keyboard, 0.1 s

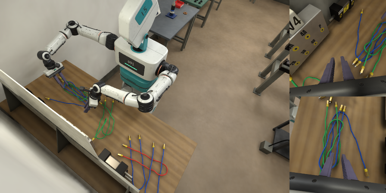R -530 1017 775, 26 95 -17, -57 0 -82, 27. L -316 988 554, -46 88 -10, -19 1 98, 22. Base. Camera 1095, 8 82 57, 100 -9 0

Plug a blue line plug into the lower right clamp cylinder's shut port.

L> a12 f5 w20 e6 j1
